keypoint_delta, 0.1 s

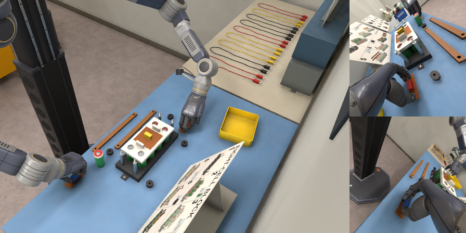R -298 864 517, 0 100 0, 42 0 91, 18, tips 14 28 124, 23 58 124, 6 65 126, -10 43 56, -22 42 51. L 96 864 773, 0 100 0, 43 0 90, 40, tips 15 -19 124, 23 -75 126, 6 -74 125, -10 -41 64, -22 -40 57. Base. Camera 889, 4 73 68, 100 -5 0

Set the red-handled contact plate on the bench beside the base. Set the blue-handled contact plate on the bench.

R500500500506500513494500486t499512497i500501500m500487495r500500500l501499501 L500498500t500500500i500500500m500500500r500500501l500500501 B500500500
